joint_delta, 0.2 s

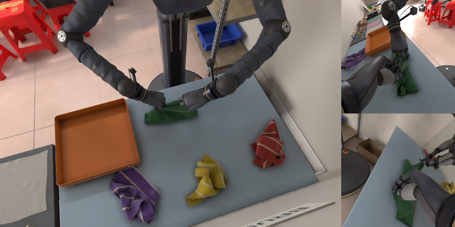R joints 5 55 -36 108 78 -53 -57, 357 -217 15, 0 0 -100, 18 98 0, 0, tips 17 46 124, 23 55 125, 6 47 125, -10 42 56, -22 42 51. L joints 55 14 -77 80 89 -63 -30, 421 -84 92, -31 1 -95, -1 100 1, 0, tips 19 -53 122, 23 -69 125, 6 -55 124, -10 -43 56, -22 -42 50. Torso joints 765. Base. Camera 829 -262 847, -44 10 -89, 28 96 -3

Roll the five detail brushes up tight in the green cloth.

R501495497495497500499500t499512495i499496499m498493496r500501500l501499501 L500500500499501500499500t498493496i500502499m500505497r500500500l501501501 B500500500
